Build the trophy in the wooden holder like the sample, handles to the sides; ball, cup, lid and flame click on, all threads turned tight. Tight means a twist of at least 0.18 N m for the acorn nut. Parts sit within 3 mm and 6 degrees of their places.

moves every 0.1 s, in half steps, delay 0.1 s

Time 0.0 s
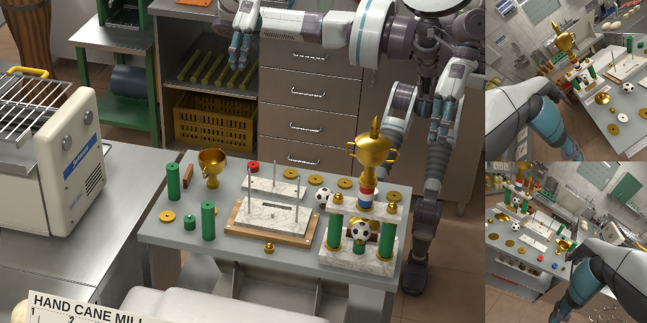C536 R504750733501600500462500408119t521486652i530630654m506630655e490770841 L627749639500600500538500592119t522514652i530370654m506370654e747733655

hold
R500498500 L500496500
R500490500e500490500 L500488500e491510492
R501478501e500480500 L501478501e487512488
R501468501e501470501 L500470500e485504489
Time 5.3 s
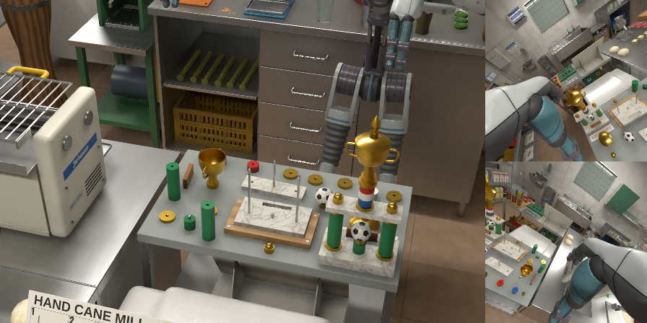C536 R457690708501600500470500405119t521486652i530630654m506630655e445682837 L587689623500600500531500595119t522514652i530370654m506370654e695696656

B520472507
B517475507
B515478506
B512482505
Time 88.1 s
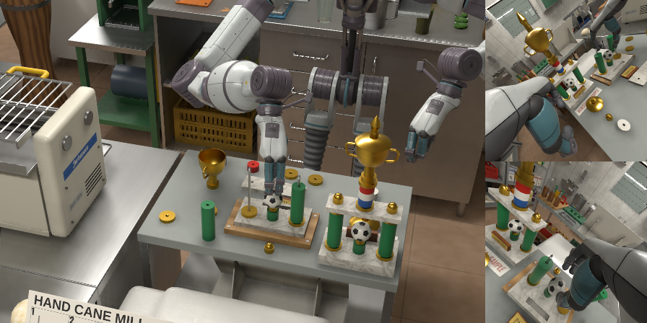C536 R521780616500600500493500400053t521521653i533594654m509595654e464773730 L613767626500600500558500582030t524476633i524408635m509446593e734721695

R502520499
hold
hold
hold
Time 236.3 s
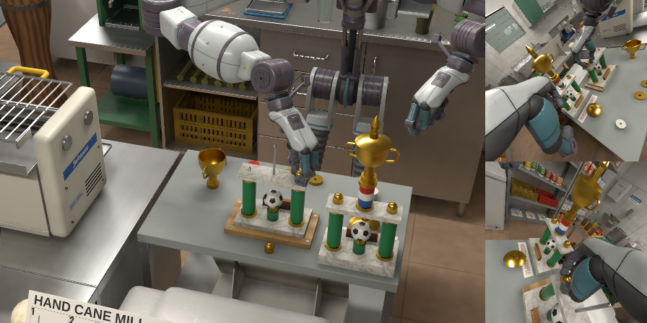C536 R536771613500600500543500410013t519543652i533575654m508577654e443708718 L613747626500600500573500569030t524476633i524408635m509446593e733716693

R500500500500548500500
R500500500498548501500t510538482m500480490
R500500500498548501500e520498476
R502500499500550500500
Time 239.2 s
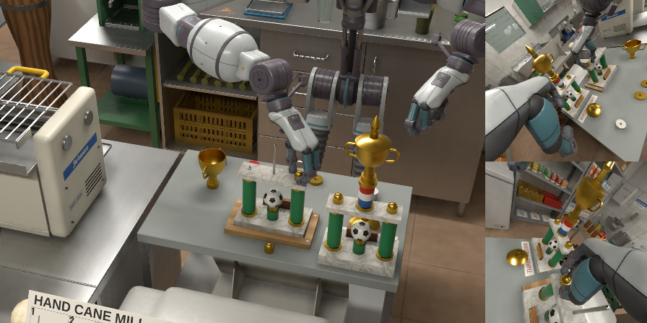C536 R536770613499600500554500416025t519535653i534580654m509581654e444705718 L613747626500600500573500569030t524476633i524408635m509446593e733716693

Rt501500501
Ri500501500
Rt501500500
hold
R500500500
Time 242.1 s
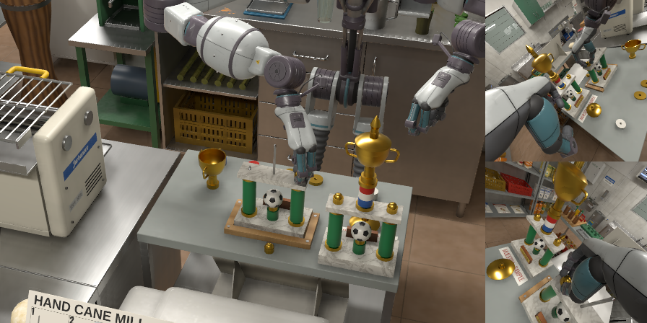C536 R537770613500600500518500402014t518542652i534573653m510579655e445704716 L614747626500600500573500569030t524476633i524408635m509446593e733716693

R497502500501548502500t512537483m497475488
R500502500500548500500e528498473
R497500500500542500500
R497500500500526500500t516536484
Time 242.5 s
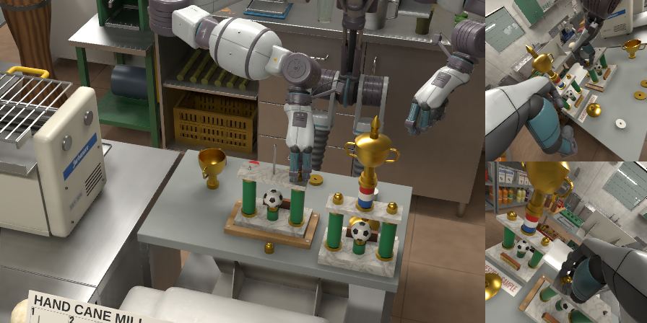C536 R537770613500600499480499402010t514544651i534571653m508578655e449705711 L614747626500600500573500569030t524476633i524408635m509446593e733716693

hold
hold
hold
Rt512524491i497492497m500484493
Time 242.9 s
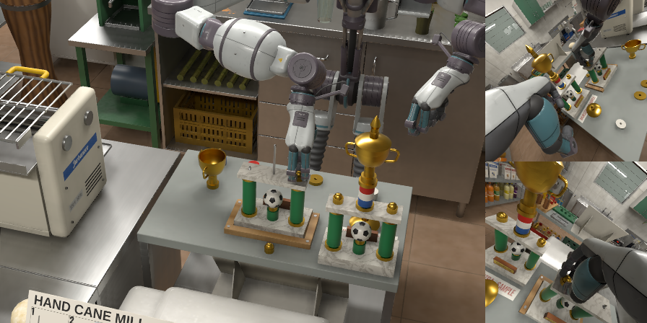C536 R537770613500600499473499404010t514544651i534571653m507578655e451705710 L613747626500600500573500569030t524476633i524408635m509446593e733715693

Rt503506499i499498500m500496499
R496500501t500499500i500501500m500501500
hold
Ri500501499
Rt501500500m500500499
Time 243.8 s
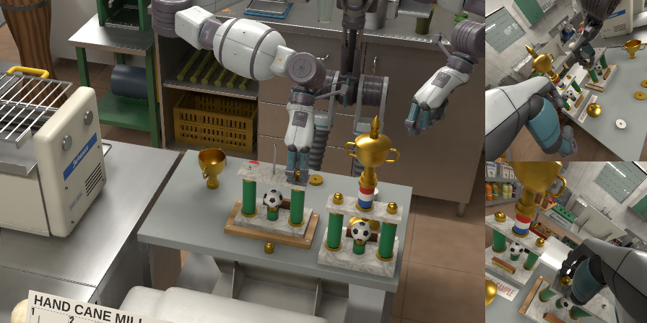C536 R537770613500600499472499404021t514539651i535578653m507583655e451704710 L613747626500600500573500569030t524476633i524408635m509446593e733715693

Rm500498500
Ri500499500
R501498502501488502500
R500498500501454502500
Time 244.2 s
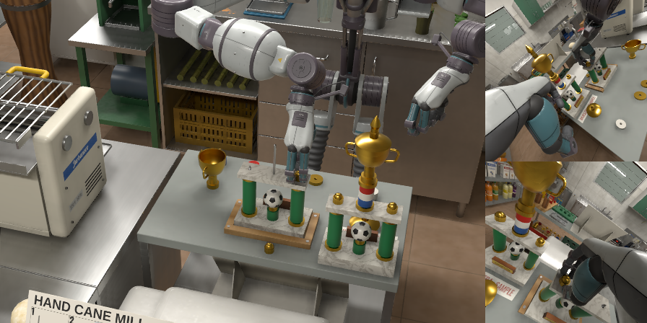C536 R537770613500600500473500404022t514538651i535579653m507581655e451704710 L613747626500600500573500569030t524476633i524408635m509446593e733715693

R497498500502422499500i500498500e462486539
R496500501500418497500t502498500i500499500e463476538
R494498499499426498500t504498501i500501501m501500500
R496500498500432497500i499502501
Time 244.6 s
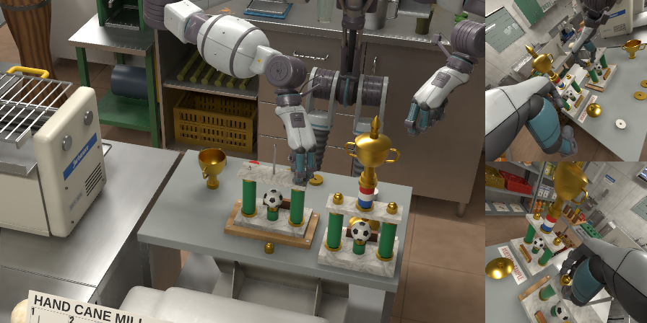C536 R536770613499600500524500403022t515537651i535578653m507581655e446702715 L613747626500600500573500569030t524476633i524408635m509446593e733716693

R500500497500440497500t503499501
R500500497500464497500e498500504
hold
R498498501500498500500t502499501i500501500
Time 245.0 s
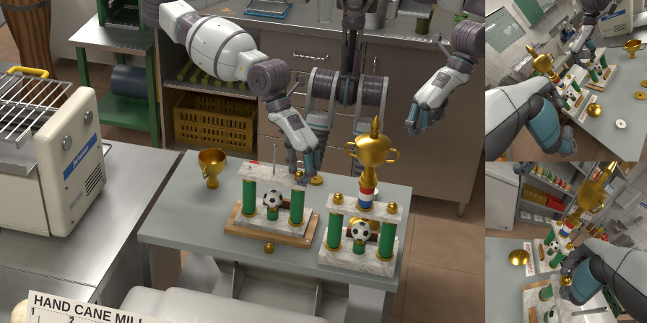C536 R536770613500600500556500417024t519536652i534580654m508581655e444702718 L613747626500600500573500569030t524476633i524408635m509446593e733716693

hold
R500500500t502500501i500499501m501497500
Rt501504500i500496500m501494499
R499502498t501505500i500495500m500494500
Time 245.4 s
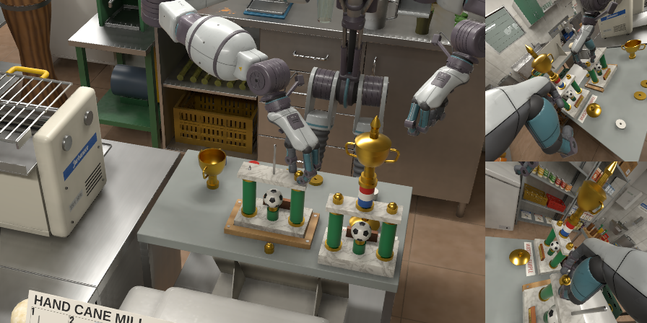C536 R536770613499600500556500417024t521535653i534580655m509580655e444701718 L613747626500600500573500569030t524476633i524408635m509446593e733715693

R500502500t500505500i500494500m500499500
Rt500501500i500499500m500499500
Rt502517495i498492497m499492496
Rt504532487i497485493m499484492
Rt506541481i496479491m499479489
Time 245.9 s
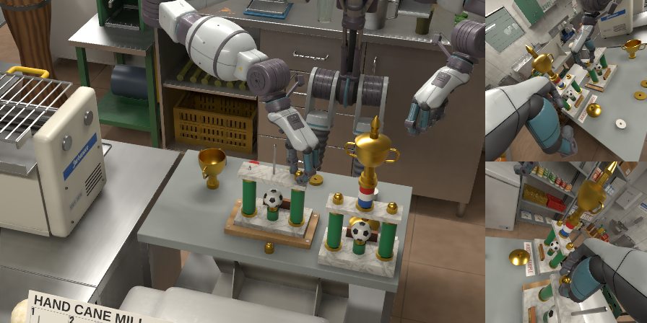C536 R536770613499600500556500417017t521540653i534577655m509577655e444701718 L613747626500600500573500569030t524476633i524408635m509446593e733715693

Rt506539482i497480492m499480490
Ri497480492m498479490
Rt506539482
hold
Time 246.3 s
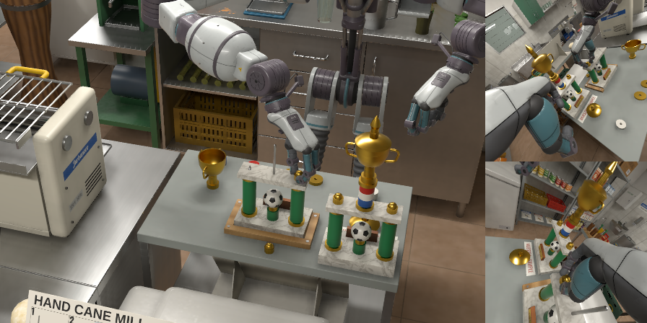C536 R536770613499600500556500417013t520542652i535575654m509576654e444702718 L613747626500600500573500569030t524476633i524408635m509446593e733715693

hold
hold
R499500498500506500500
R500500497500522500500
R502500499500538500500
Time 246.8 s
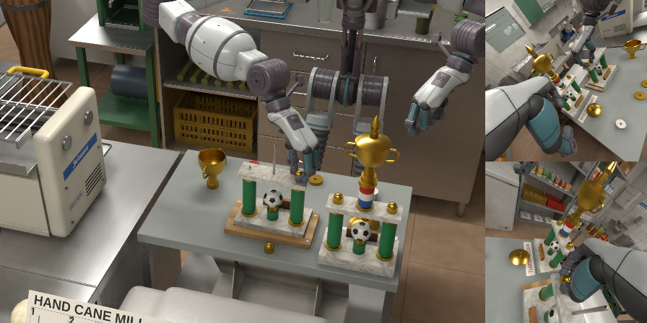C536 R536770613500600500554500416013t519542652i535574653m508576654e444702718 L613747626500600500573500569030t524476633i524408635m509446593e733715693

R502500499500546500500
R499500498500548500500t511539482i496483493m499477489
R499500498500550500500
R498500497498550501500e516494481
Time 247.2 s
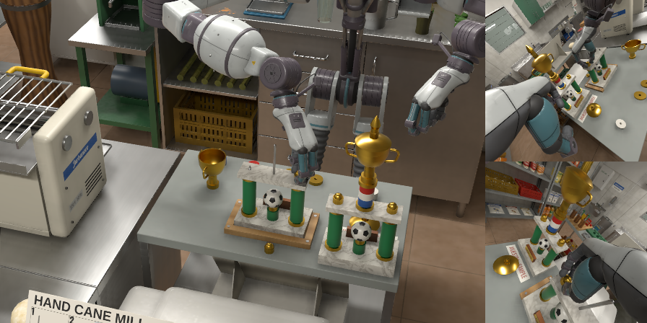C536 R537770613500600500524500403012t515542652i535571653m508579655e444701717 L614747626500600500573500569030t524476633i524408635m509446593e733715693

R496500498498550501500t515539482i496486494m499475488
R494500499501550502500
R496498498500550500500
R496498498500544500500e526496474
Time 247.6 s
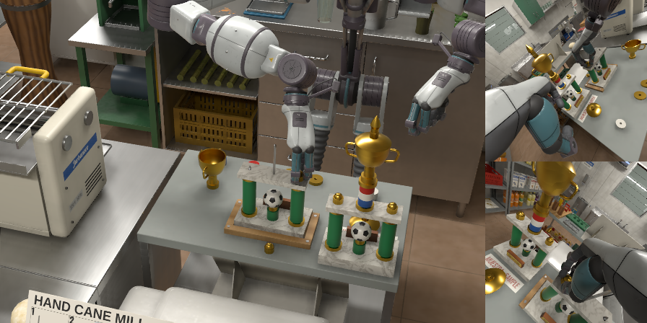C536 R537771613500600500493500400010t518544652i535570653m506578655e448701713 L614747626500600500573500569030t524476633i524408635m509446593e733715693

R494498499501528502500
hold
hold
Rt515537483m501474488
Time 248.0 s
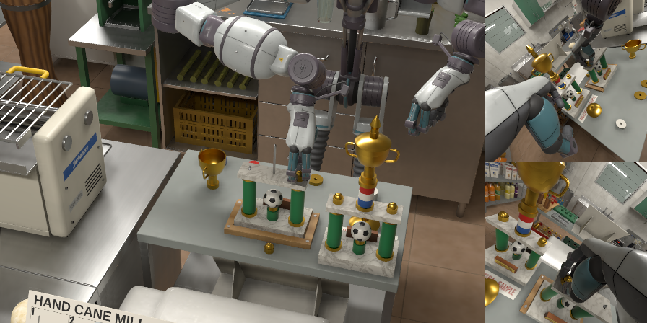C536 R538771613500600500474500404010t515544651i535570652m506578655e452701709 L614747626500600500573500569030t524476633i524408635m509446593e733715693

Rt511527490i497491497m501481492
Rt503508498i499497499m500494498
Rt499500500i500500499m499500500
Rt500500499i500500499m499500500
Rt501500500i500501500m499501500
R496498501t501500499
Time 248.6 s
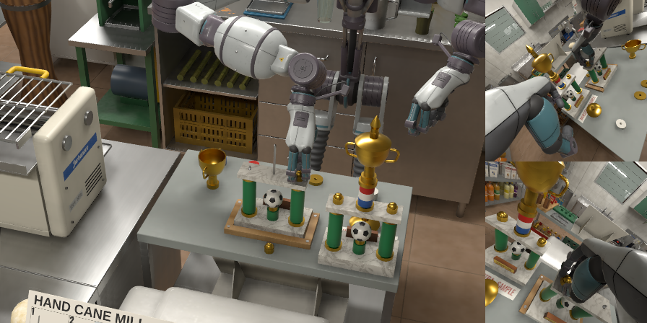C536 R537770613500600500473500404014t515541652i535571652m506580655e452701709 L614747626500600500573500569030t524476633i524408635m509446593e733715693

Rt501498500i499503500m500503499
Rt503494500i499506500m501504499
Rt505493501i498508501m502502500
Rt504496501i499508501m502500500
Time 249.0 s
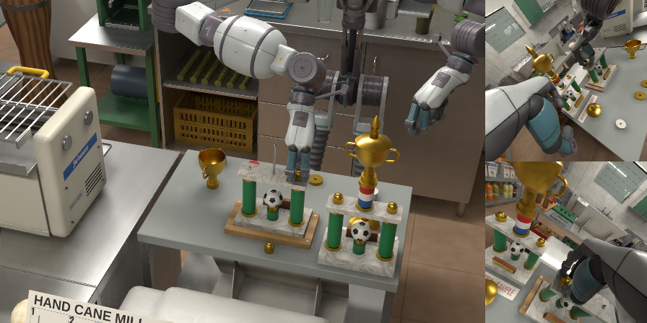C536 R537770613500600500473500404020t516538652i535576653m506582654e452701709 L613747626500600500573500569030t524476633i524408635m509446593e733715693

Rt503499501i498505501m502498500
Ri499501501
R500498500500492500500i500498501
R500498500500458500500
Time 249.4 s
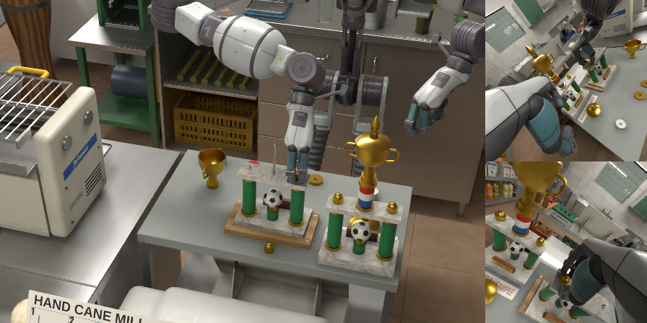C536 R537770613500600500473500404028t521534653i533583654m509581655e452701709 L613747626500600500573500569030t524476633i524408635m509446593e733715693

R498500501500424500500e460490541
R494500502500416500500e464478540
R494498499500426497500
R498498497500434497500
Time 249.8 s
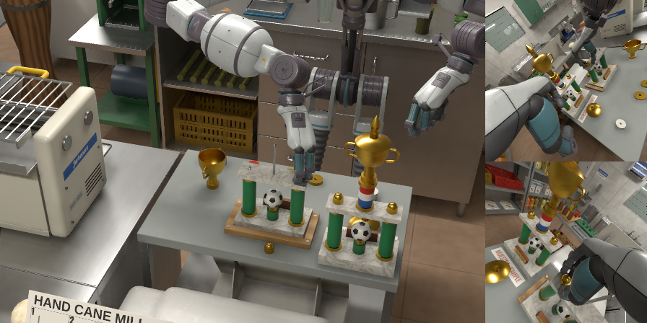C536 R536770613498600500517501401026t521534653i534581655m509581655e446699715 L613747626500600500573500569030t524476633i524408635m509446593e733716693

R500502497500438497500e491504509
R500500497500460497500
R499498498499484498500
hold
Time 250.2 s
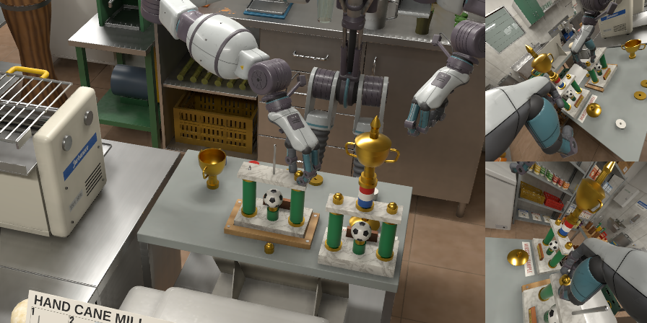C536 R536770613499600500555500416026t521534653i534581655m509581655e444698718 L613747626500600500573500569030t524476633i524408635m509446593e733716693

hold
hold
hold
Rt500502500i500496500m500497500
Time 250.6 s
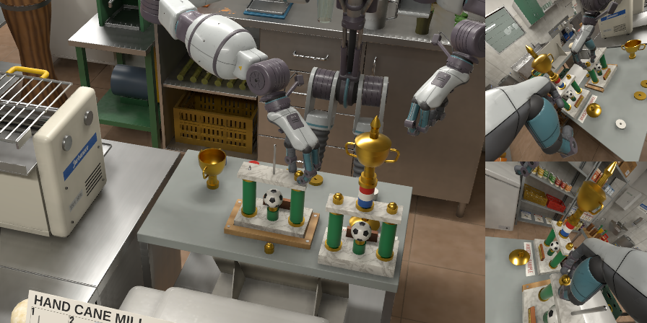C536 R536770613500600499556500417026t521534653i534581655m509581655e444699718 L613747626500600500573500569030t524476633i524408635m509446593e733715693

Rt500504500i500494500m500495500
R500502500i500494500m500495500
Rt500504500i500498499m500495500
Rt500499500i500497499m500499499
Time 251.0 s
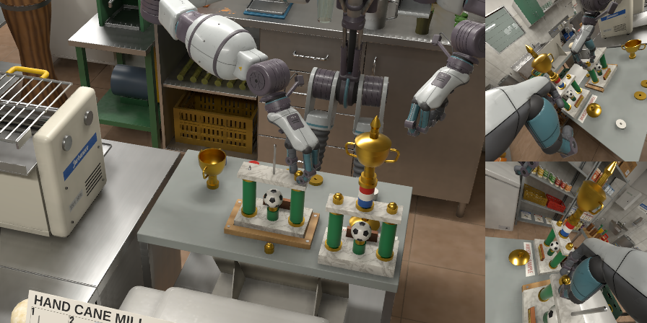C536 R536770613500600499556500417020t521537653i534577655m509577655e444699718 L613747626500600500573500569030t524476633i524408635m509446593e733715693

Rt502513496i498491497m500493497
Rt504529489i497483494m499486493
Rt505541482i496477491m498480490
hold
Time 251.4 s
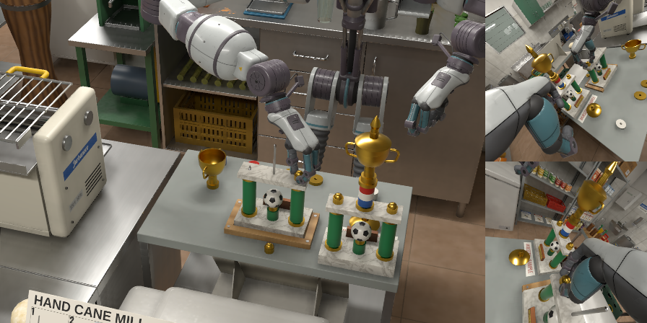C536 R536770613500600499556500417015t521540652i534574654m509576654e444699718 L613747626500600500573500569030t524476633i524408635m509446593e733716693

Rm499480491
Rt508538483
hold
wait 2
R499498498503510500500
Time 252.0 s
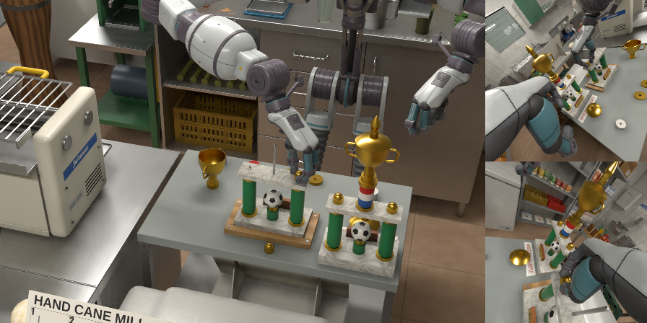C536 R536770613500600499557500418012t519541652i534572654m507576654e444699718 L613747626500600500573500569030t524476633i524408635m509446593e733715693

R499500498500528500500
R499500498500542500500
R497498500500548500500
R496500498500548500500i496483493m500478489e511490487
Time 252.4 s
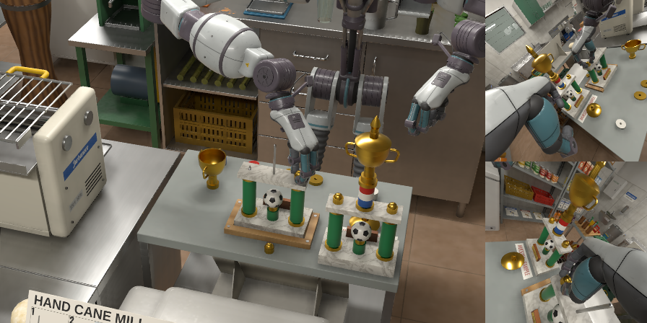C536 R537770613500600500538500408012t517541652i534571654m507577655e444698717 L614747626500600500573500569030t524476633i524408635m509446593e733715693

R496500498498550501500
R496500498498550501500t514538483m500476488
R493500497501550502500
R492500499501550502500t510537483i497489495m498473487
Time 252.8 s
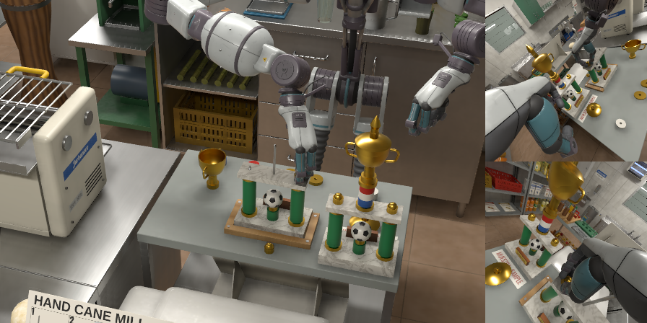C536 R538770613500600500505500400010t518543652i533567652m510580655e447697714 L614747626500600500573500569030t524476633i524408635m509446593e733716693

R492502499500550500500e526496474
R490502500498542501500
R489500498500524503500
R489500498
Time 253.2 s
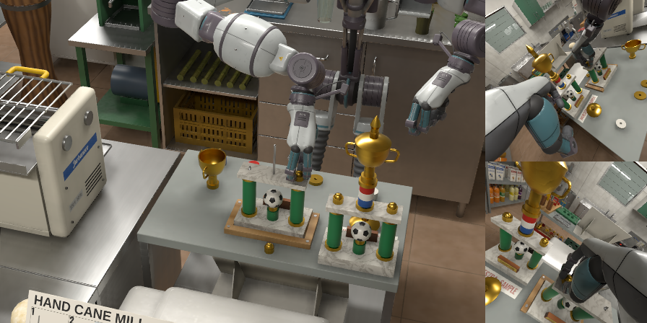C536 R538770613500600499475499403007t516545651i533566652m501578655e451697709 L614747626500600500573500569030t524476633i524408635m509446593e733715693

hold
R487500499500504500500t513534484m506474486
Rt508520493i498494498m506484493
R489498498t501502500i500499500m502499500
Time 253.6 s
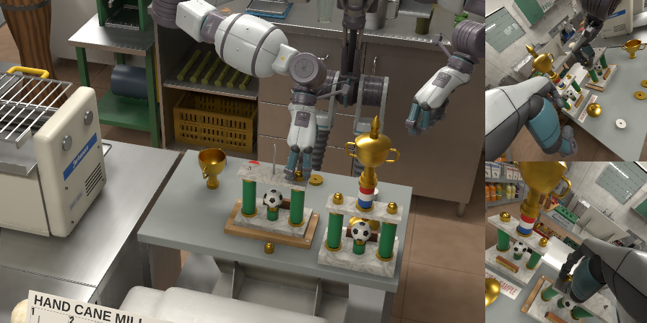C536 R538770613500600500474500403006t516545651i533566652m499577654e452697709 L614747626500600500573500569030t524476633i524408635m509446593e733715693

Rt500499500i500501500m501501500
Rt500499500
Rm499500499
Rt501500500i499502500m499500500
Rt501495500i500507500m500504500
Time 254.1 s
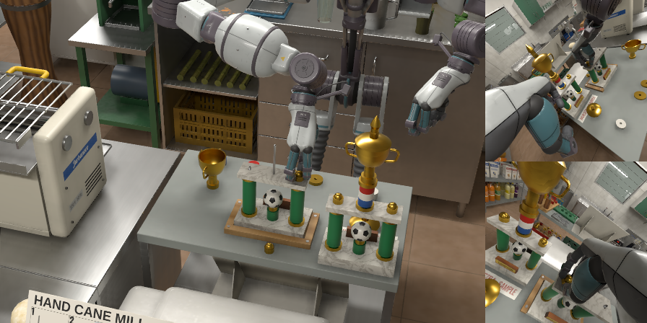C536 R538770613500600500474500404011t515543651i534567652m500580655e452697709 L614747626500600500573500569030t524476633i524408635m509446593e733715693

Rt504492501i500514501m504506500
Rt505493502i499515502m506506500
Ri499512502m506502500
Rt502499501i499505501m504499500
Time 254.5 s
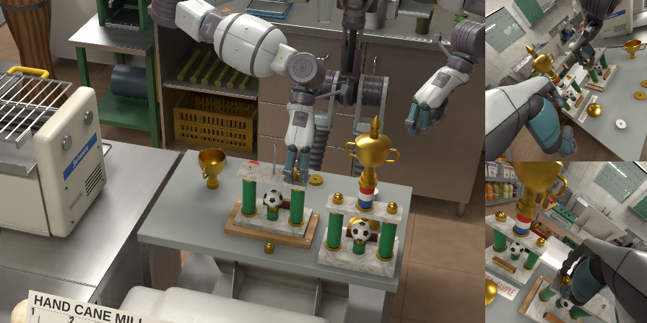C536 R537770613500600500473500404027t519536652i534580654m504586655e452697709 L613747626500600500573500568030t524476633i524408635m509446593e733715693

R503498500i500499500m503497499
R502496499500482500500i500496500m502497500
R500498500500446500500m501497500e470496531
R496500501500420500500e463484541
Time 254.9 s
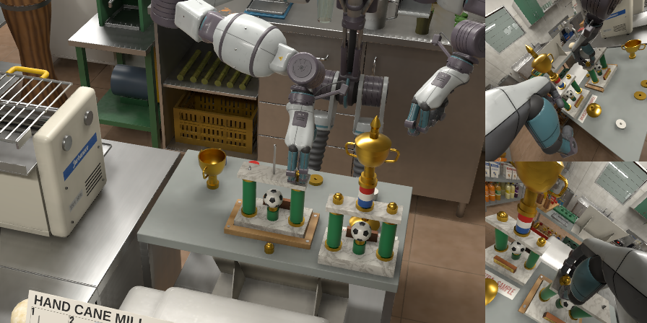C536 R537770613499600500477500403028t521535653i533583655m509584654e451697710 L614747626500600500573500569030t524476633i524408635m509446593e733715693

R493500500502420499500
R494498499502430499500e479490525
R499500498500436497500
R500500497500444497500
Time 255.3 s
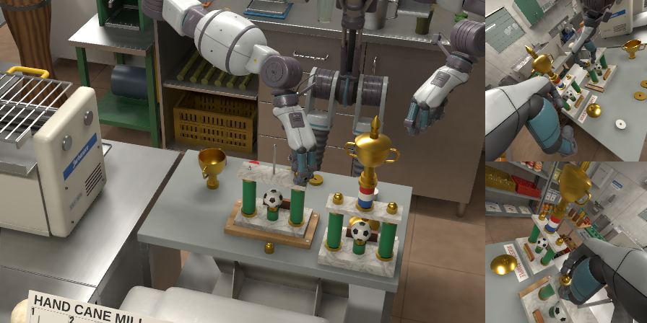C536 R536770613498600500532501405027t521535653i533582655m509582654e445695716 L613747626500600500573500569030t524476633i524408635m509446593e733715693

R500502497500466497500
hold
R498498501499498498500
Re500492500
